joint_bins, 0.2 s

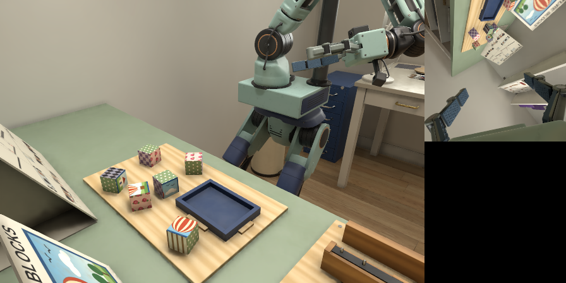R joints -100 30 -24 111 -52 96 -16, 305 257 294, 71 -68 -17, 68 61 41, 138. Torso joints 303. Base. Camera 951 614 453, -62 -63 -46, -71 71 -2

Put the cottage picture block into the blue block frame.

128 128 128 129 128 128 128 255 128 145 154 128
